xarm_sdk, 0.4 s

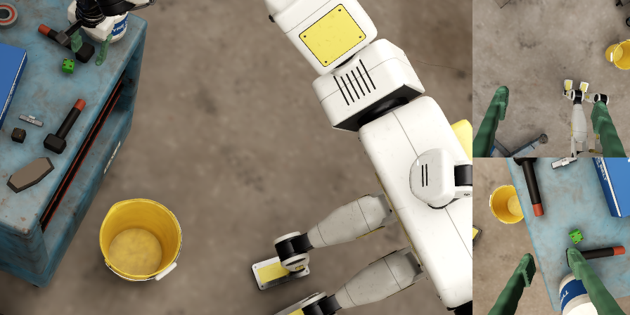R 595 -675 1017, 4 1 -100, 64 -76 2, 50. L 400 372 1243, 0 0 -100, 0 -100 0, 124. Camera 859 105 2373, -34 -27 -90, -89 39 22
right.set_servo_cartesian([595.1, -674.7, 1016.8, 179.0, -1.8, 40.1])
right.set_gripper_position(343)
left.set_servo_cartesian([400.5, 371.7, 1243.0, -179.9, 0.0, 0.0])
left.set_gripper_position(850)

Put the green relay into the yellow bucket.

right.set_servo_cartesian([632.0, -722.0, 977.7, 178.4, -3.1, 54.9])
left.set_servo_cartesian([400.5, 371.5, 1243.0, -180.0, 0.0, 0.0])
